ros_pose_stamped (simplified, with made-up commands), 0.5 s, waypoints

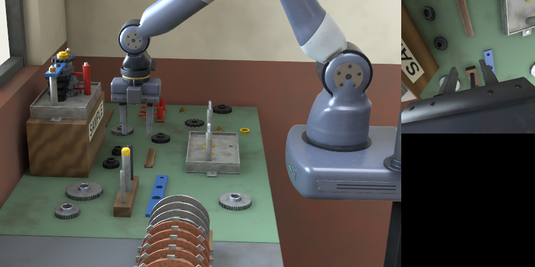R 536 0 122, 0 -1 -100, -100 1 0, 47. Camera 368 1437 669, 1 -93 -36, -100 -2 2
pose: {position: {x: 0.5359, y: 0.0004, z: 0.1221}, orientation: {x: 0.702, y: -0.712, z: 0.003, w: 0.003}}
gripper: {position: 0.0469}

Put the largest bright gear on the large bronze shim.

pose: {position: {x: 0.6210, y: 0.0792, z: 0.1032}, orientation: {x: 0.703, y: -0.712, z: 0.003, w: 0.001}}
